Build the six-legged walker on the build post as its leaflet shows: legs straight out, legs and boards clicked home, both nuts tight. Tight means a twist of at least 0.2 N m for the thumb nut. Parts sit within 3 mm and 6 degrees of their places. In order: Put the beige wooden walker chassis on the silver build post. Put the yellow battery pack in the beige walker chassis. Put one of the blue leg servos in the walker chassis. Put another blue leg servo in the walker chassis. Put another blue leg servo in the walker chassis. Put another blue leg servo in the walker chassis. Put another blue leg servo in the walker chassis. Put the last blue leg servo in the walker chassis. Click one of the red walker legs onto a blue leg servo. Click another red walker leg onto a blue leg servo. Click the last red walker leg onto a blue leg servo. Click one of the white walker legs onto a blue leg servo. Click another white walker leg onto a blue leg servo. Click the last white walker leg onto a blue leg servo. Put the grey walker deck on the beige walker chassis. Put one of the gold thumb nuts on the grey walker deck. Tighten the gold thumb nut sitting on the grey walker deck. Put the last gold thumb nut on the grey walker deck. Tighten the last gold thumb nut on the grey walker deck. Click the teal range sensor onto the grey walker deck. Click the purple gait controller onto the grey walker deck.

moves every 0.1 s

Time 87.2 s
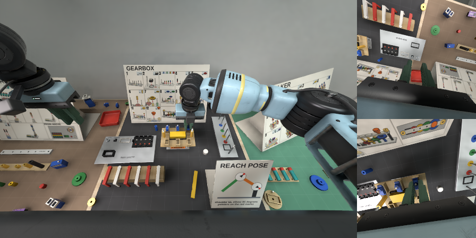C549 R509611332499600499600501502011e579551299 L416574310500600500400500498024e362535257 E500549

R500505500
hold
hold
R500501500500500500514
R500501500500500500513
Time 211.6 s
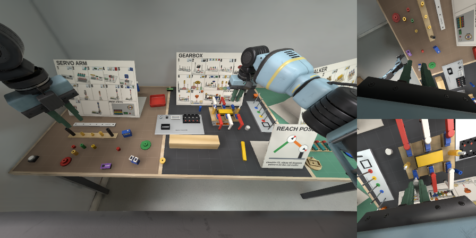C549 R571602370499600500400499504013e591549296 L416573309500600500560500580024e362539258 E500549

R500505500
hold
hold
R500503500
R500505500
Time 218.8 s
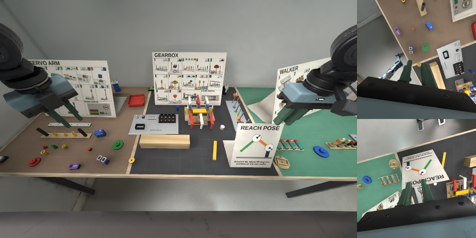C549 R580573309499600500400499503024e634542259 L416573309500600500560500580024e363539258 E500549

B500464499
B499463499
B499463499
B499462499
B500461499
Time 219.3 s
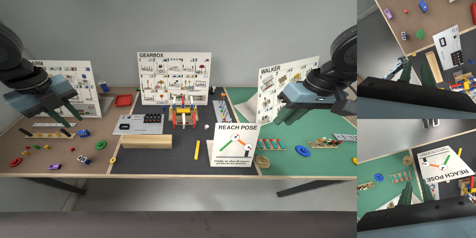C549 R580573309499600500400499503024e634542259 L416573309500600500560500580024e362539258 E500549

B500461499
B500461499
B499461499
B499461499
B499461499
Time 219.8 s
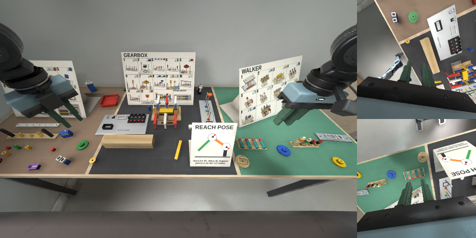C549 R580573309499600500400499503024e634542259 L416573309500600500560500580024e362539258 E500549

B500461499
B500461499
B500462499
B499463499
B499464499
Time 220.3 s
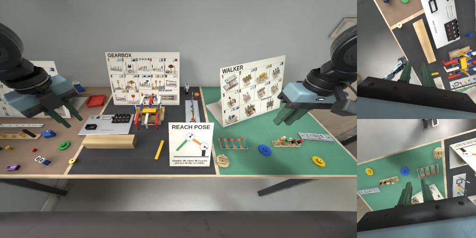C549 R580573309499600500400499503024e634542259 L416573309500600500560500580024e362539258 E500549

B499465499
B500467500
B500468500
B500469499
B499470499
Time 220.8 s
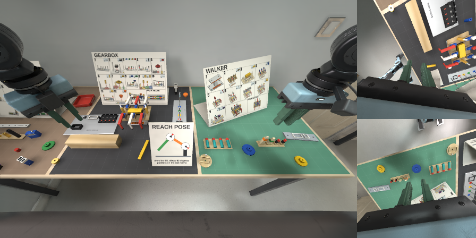C549 R580573309499600500400499503024e634542259 L416573309500600500560500580024e362539258 E500549

B499472499
B500474499
B500476499
B500478500
B500481500
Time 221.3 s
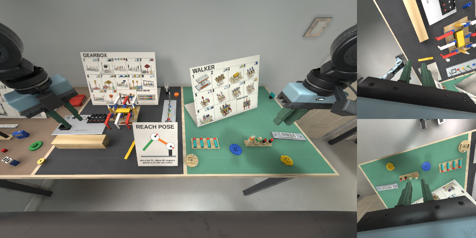C549 R580573309499600500400499503024e634542258 L416573309500600500560500580024e362539258 E500549

B500483499
B499484499
B499486500
B500489500
B500492500
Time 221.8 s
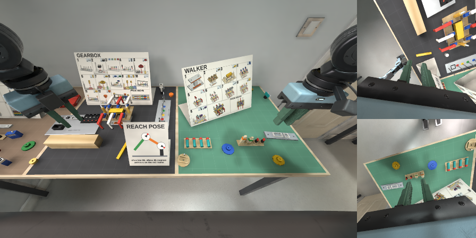C549 R580573309499600500400499503024e634542259 L416573309500600500560500580024e363539258 E500549

B500494500
hold
B500499500
hold
hold
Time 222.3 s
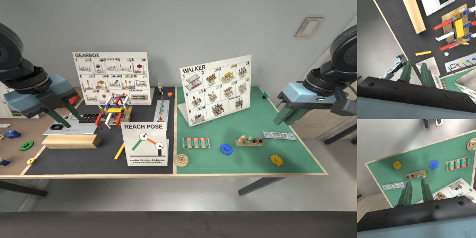C549 R580573309499600500400499503024e634542259 L416573309500600500560500580024e362539258 E500549

hold
R501501500500501500528
R504503503500505500500
R509508506500512500500
R520515511500521500500
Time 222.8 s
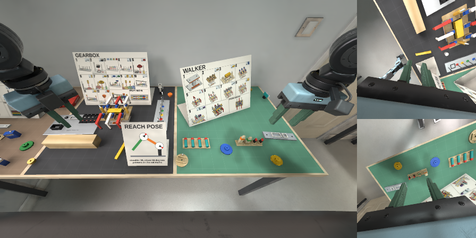C549 R583576311499600500401499516052e635542258 L416573309500600500560500580024e362539258 E500549

R531520515500529500500
R537524518500535500500
R539526519500537499500
R539526520500537499500
R539525520501538499500
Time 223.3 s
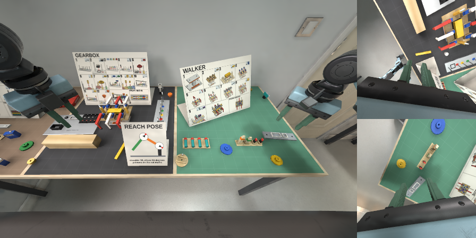C549 R601588320499600500428500570052e637546253 L416573309500600500560500580024e362539258 E500549

R540526519501538499500e500503500
R540526519500537499500
R537526519501535499500
R533528517501532499500
R524529512501523500500
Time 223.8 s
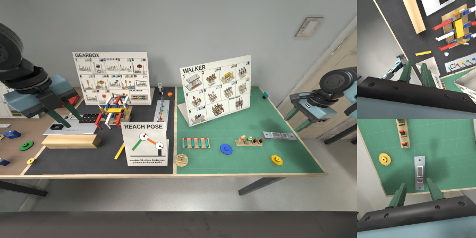C549 R624604331500600500493500600052e636550255 L416573309500600500560500580024e362539258 E500549

R515528508501514500500
R507521504500507499500
R501513502
R499506501
hold
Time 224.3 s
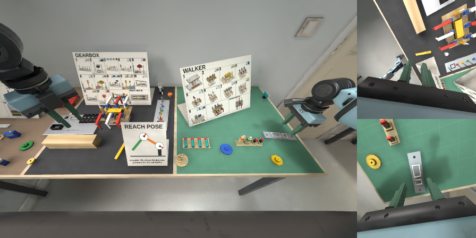C549 R626613333500600500502500600052e634553257 L416573309500600500560500580024e362539258 E500549

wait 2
R500500500
R500502500
R500506500501501501500
R501512501501502501500
R502518501500503501500
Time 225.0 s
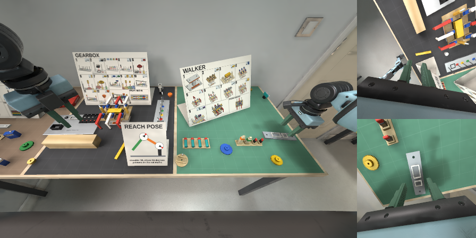C549 R627616333499600500505500600052e634554256 L416573309500600500560500580024e362539258 E500549

R501522501500504501500
R501524501500504500500e498503502
R500522501500502500500e497504504
R500518501
R500514500
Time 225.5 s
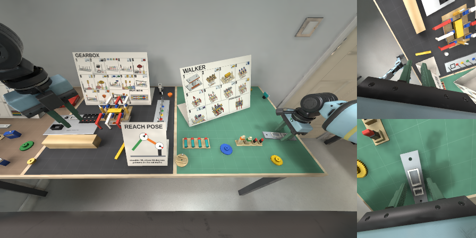C549 R627628334498600500509500600052e633557258 L416573309500600500560500580024e362539258 E500549

R500510500501501500500
R501505500
R501502500500500500500
R500500500
hold
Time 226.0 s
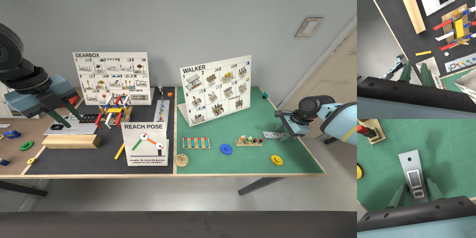C549 R627630334498600501509499600052e633558258 L416573309500600500560500580024e362539258 E500549

hold
R500500500500500500477
hold
hold
hold
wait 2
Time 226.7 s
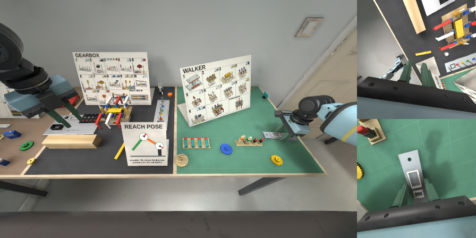C549 R627630334498600501509500600039e633558258 L416573309500600500560500580024e362539258 E500549

R500498500
R500494500
R500486500
R500479500
R500474500
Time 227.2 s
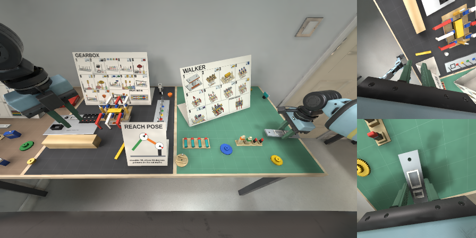C549 R627625334499600501509499600039e633557257 L416573309500600500560500580024e362539258 E500549

R500471500
R500470500
R500469500
R500469500
R500469500
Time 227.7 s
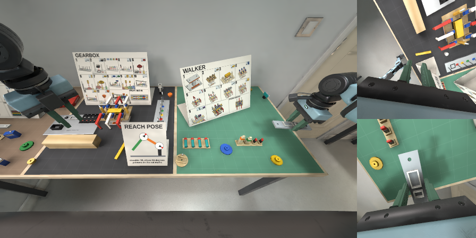C549 R627608334498600501509499600039e635552256 L416573309500600500560500580024e362539258 E500549

R500471500
R500473501e500490502
R500478500e500491502
R500484500e500493501
R499491500
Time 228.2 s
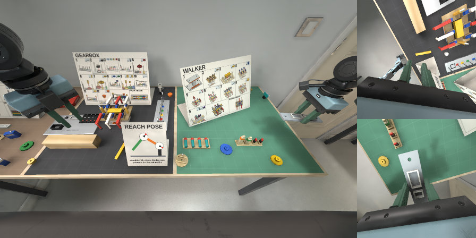C549 R627594334499600501509499600039e635547257 L416573309500600500560500580024e362539258 E500549

hold
hold
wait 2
B500502500
B501505500
B501508500
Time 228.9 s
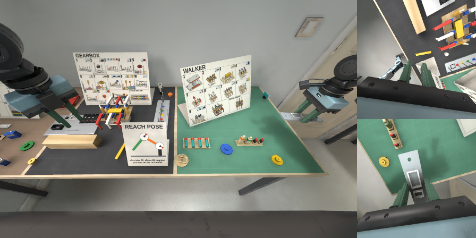C549 R627594334498600501509499600039e635547257 L416573309500600500560500580024e362539258 E500549

B501510500
B502512500
B502514500
B502516500
B502518500
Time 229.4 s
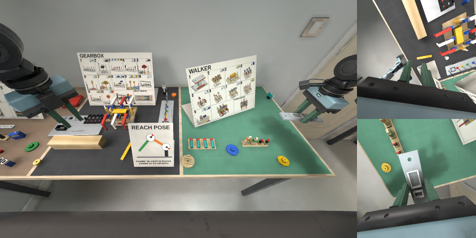C549 R627594334498600501509500600039e635547257 L416573309500600500560500580024e362539258 E500549

R500499500 B503521500
B503523500
B504525500
B504527500
B504528500
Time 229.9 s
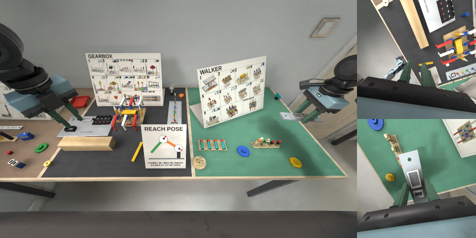C549 R627594334498600501509500600039e635547257 L416573309500600500560500580024e362539258 E500549

B504530501
B504531501
B504533500
B505534500
B505535500
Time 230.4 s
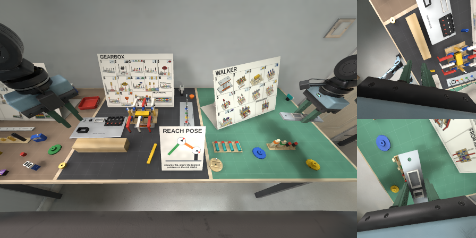C549 R627594334499600501509499600039e635547257 L416573309500600500560500580024e362539258 E500549

B505536500
B505537500
B505538500
B505539500
B505539500
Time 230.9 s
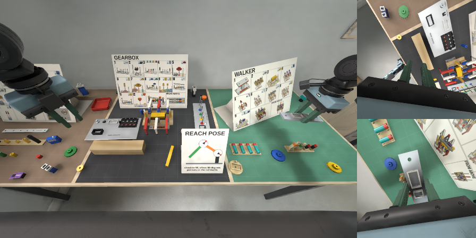C549 R627594334499600501509499600039e633547257 L416573309500600500560500580024e360539259 E500549

B505539500
B506540500
B506540501
B505539501
B505539500
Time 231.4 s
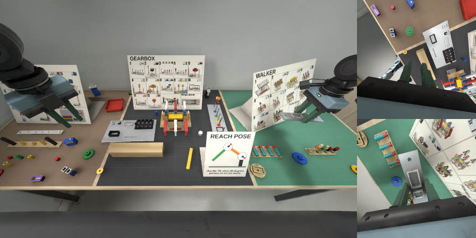C549 R627594334499600501509500600039e635547257 L416573309500600500560500580024e363539258 E500549

B505538500
B505538500
B505537500
B505536500
B505535500
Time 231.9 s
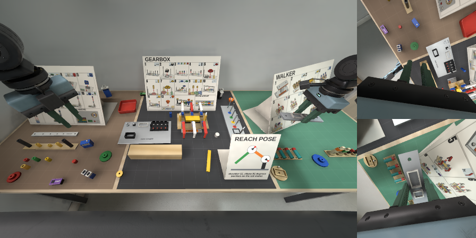C549 R627594334499600501509499600039e635547257 L416573309500600500560500580024e363539258 E500549

B505534500
B505533500
B504532500
B504530500
B504528501
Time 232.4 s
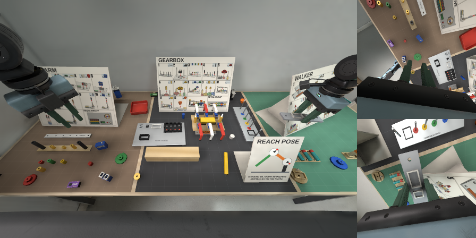C549 R627594334499600501509499600039e635547257 L416573309500600500560500580024e363539258 E500549

B504526501
B503525500
B503523500
B503521500
B502518500
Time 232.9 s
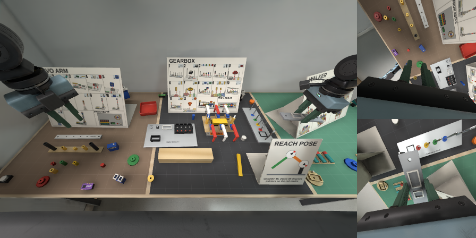C549 R627594334499600501509499600039e635547257 L416573309500600500560500580024e363539258 E500549

B502516500
B502514500
B502512500
B501509500
B501507500
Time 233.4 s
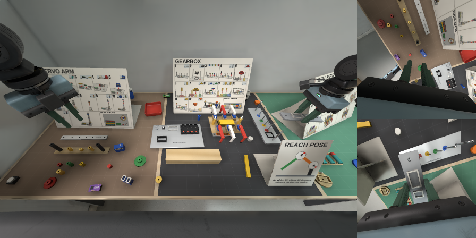C549 R627594334499600501509500600039e635547257 L416573309500600500560500580024e363539258 E500549

B501505500
hold
hold
hold
hold
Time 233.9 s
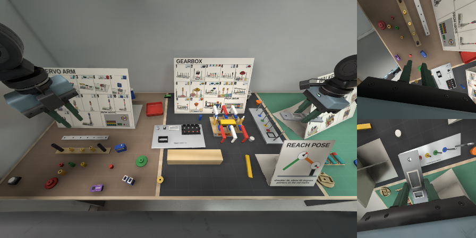C549 R627594334499600501509499600039e635547257 L416573309500600500560500580024e362539258 E500549

hold
R496500500500495500500
R492500500500489500500
R485500501500480500500
R478500502500471500500
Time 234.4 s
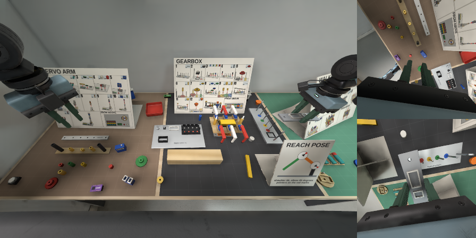C549 R623594334499600501492499600039e635547258 L416573309500600500560500580024e362539258 E500549

R474500503500466500500
R473500503499464500500
R473501503499464500500
R472501503500463500500e494499510
R472500503500463500500e494498510
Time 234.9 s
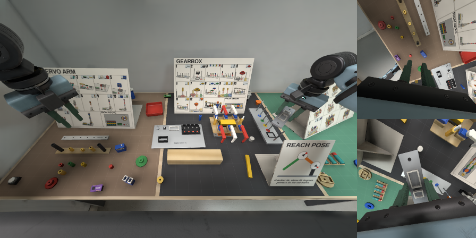C549 R610594335499600500436500577039e632548262 L416573309500600500560500580024e362539258 E500549

R472500503500464500500e493499511
R472501503500464500500
R473500504500463500500
R473501503500463500500
R472500503500463500500
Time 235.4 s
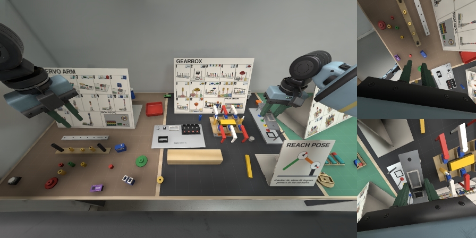C549 R593595337499600500400499509039e627549268 L416573309500600500560500580024e362539258 E500549

R472500504500463500500
R472500504500463500500e489498513
R472501503500463500500
R472501503500463500500
R473501503500464500500
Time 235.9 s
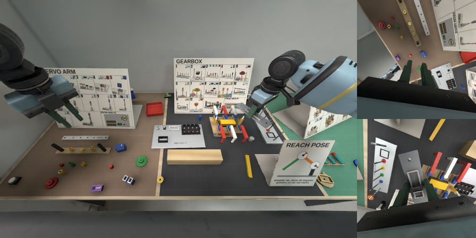C549 R578595339500600500419500441039e621549276 L416573309500600500560500580024e362539258 E500549

R473500504500464500500
R472500503500463500500
R472501503500463500500e486498513
R474501503500465500500e486497512
R476500503500469501500e486500511
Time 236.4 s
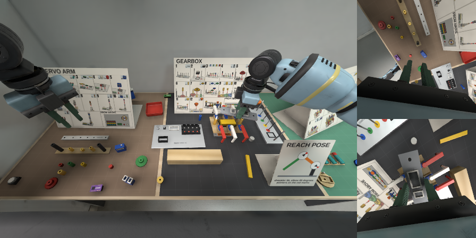C549 R563595340500600500476500403039e613549283 L416573309500600500560500580024e362539258 E500549

R482500502500477501500e490499508
R489501501500485500500
R495499501500492500500
hold
R500500500
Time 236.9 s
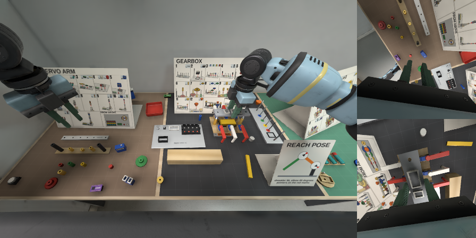C549 R557595341499600500501500400039e610548285 L416573309500600500560500580024e362539258 E500549

hold
hold
R501502499
R501505498
R501508498
R501510499501500500500
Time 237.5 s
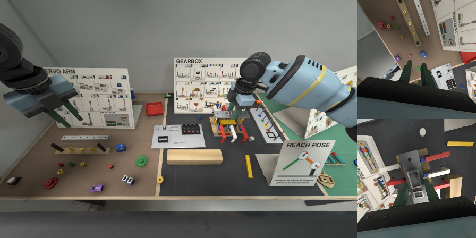C549 R557598340499600500501500400039e610549285 L416573309500600500560500580024e362539258 E500549

R501511499
R501510500
R500510500
R499509500
R500507500
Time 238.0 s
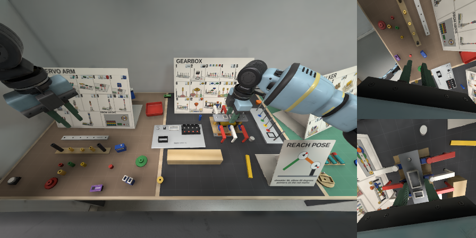C549 R557603340499600501501501400039e611552284 L416573309500600500560500580024e362539258 E500549

R500505500
hold
hold
hold
R500502500500500500515
R500502500500500500508
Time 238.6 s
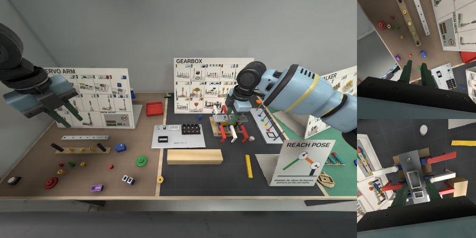C549 R557604340500600501501501400051e611553284 L416573309500600500560500580024e362539258 E500549

R500501500
hold
R500497500
R500493500
R497488498
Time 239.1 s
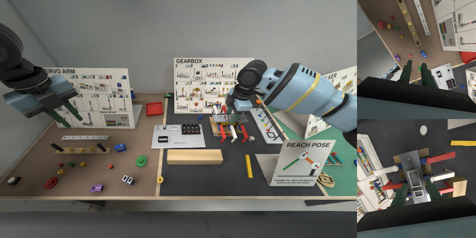C549 R557602340499600501501501400047e611552284 L416573309500600500560500580024e362539258 E500549

R492483494500498500500
R482485487500495500500
R471492478499492500500
R463498472499490500500
R460502469500488500500e487501508
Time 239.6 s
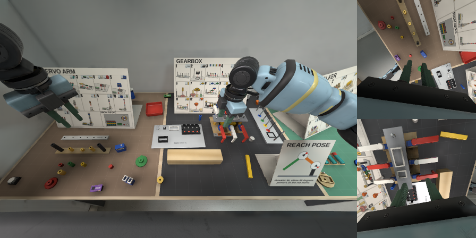C549 R543597329499600500515500401047e608551286 L416573309500600500560500580024e362539258 E500549

R458504468500488500500e484501510
R458505468500488500500e481503511
R458505468499488500500e477505512
R458504468499488500500e474504513
R458505468500488500500
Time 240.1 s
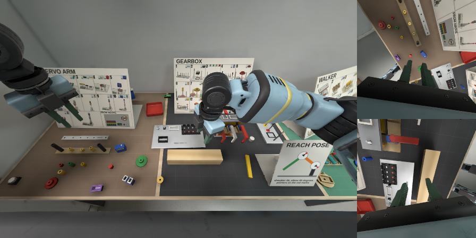C549 R520600311500600500537500407047e596553293 L416573309500600500560500580024e362539258 E500549

R457504468500488500500
R458504468500488501500
R458505468499488501500
R458505467499489500500
R458504467500488500500
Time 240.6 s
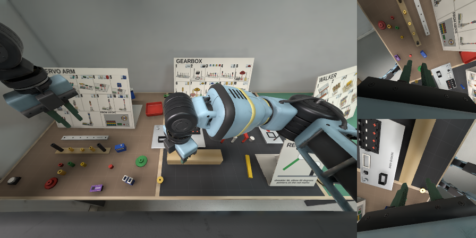C549 R497602293500600500557500418047e576556299 L416573309500600500560500580024e362539258 E500549

R459505469500488500500
R461507470500489500500e457502501
R468512475500491500500e465504499
R478518483500494500500
R487520490500496501500
